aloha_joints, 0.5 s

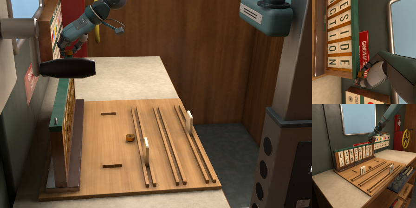R joints -86 66 67 -2 -48, 129 761 207, 47 30 -83, -54 84 1, 13, tips 15 26 124, 15 66 126, 6 43 74. Torso joints 866. Base. Camera -1088 667 597, 89 -15 -43, -15 -99 3
[-1.499, 1.155, 1.166, -0.032, -0.839, 0.14, 0.015, 0.026, 0.124, 0.015, 0.066, 0.126, 0.006, 0.043, 0.074, 0.866, 0.000, 0.000, 0.000]

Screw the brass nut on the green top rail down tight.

[-1.479, 1.210, 0.970, 0.264, -0.435, 0.00, 0.017, 0.047, 0.118, 0.018, 0.044, 0.118, 0.006, 0.043, 0.070, 0.866, 0.000, 0.000, 0.000]
